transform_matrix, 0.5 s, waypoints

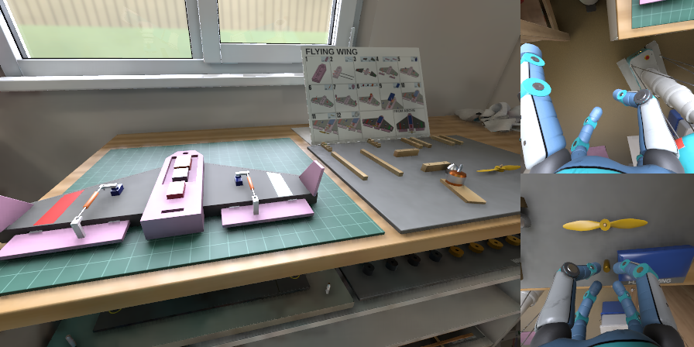R 138 -725 59, -2 0 -100, -94 -33 2, 28, tips 0 -21 123, 20 0 123, 0 20 123, -20 0 123. L 398 253 197, 0 0 -100, 24 -97 0, 26, tips 0 20 123, 96 0 108, 0 -19 123, -93 0 111. Base. Head -36 28. Camera 151 -53 233, 72 -52 -46, -58 -81 0
right matrix: 0.327 -0.945 -0.016 0.138 -0.945 -0.327 -0.004 -0.725 -0.001 0.016 -1.000 0.059; gripper: 0.028; thumb: 0.000 -0.021 0.123; index: 0.020 0.000 0.123; middle: 0.000 0.020 0.123; ring: -0.020 0.000 0.123
left matrix: 0.971 0.241 -0.001 0.398 0.241 -0.971 -0.001 0.253 -0.001 0.001 -1.000 0.197; gripper: 0.026; thumb: 0.000 0.020 0.123; index: 0.096 0.000 0.108; middle: 0.000 -0.019 0.123; ring: -0.093 0.000 0.111
base: 0.000 0.000 0.000
head: -0.621 0.481

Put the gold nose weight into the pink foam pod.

right matrix: 0.319 -0.948 0.001 0.138 -0.948 -0.319 0.005 -0.725 -0.004 -0.002 -1.000 0.039; thumb: 0.000 -0.021 0.122; index: 0.021 0.000 0.123; middle: 0.000 0.021 0.123; ring: -0.021 0.000 0.123
left middle: 0.000 -0.020 0.123; ring: -0.096 0.000 0.108
head: -0.619 0.481
